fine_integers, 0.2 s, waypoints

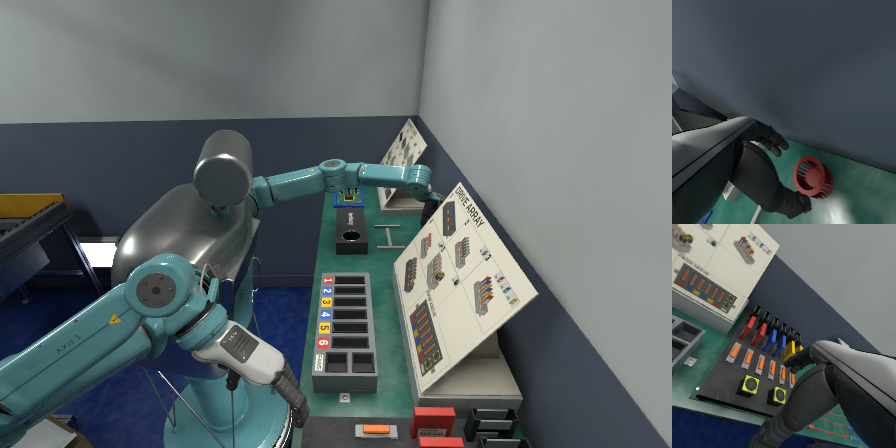R 339 -420 240, 0 0 -100, 94 -35 0, 96, tips 15 -12 123, 21 106 124, 4 106 125. L 739 340 86, -1 -1 -100, -50 -86 1, 68, tips 15 -5 125, 23 -88 126, 6 -88 125. Base. Camera 463 -702 701, -4 86 -52, 100 3 -3
33933,-41987,24041,25776,17923,4,9600,1504,-1205,12307,2121,10566,12424,405,10634,12532,73906,34016,8554,30238,-8187,-93,6764,1484,-531,12461,2346,-8821,12585,587,-8771,12546,0,0,0

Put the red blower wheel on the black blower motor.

33917,-41939,24068,25779,17928,18,9600,1500,-1198,12308,2123,10560,12426,403,10630,12534,74417,33894,7653,30315,-8116,56,6779,1487,-541,12463,2343,-8841,12584,583,-8791,12548,5,16,1
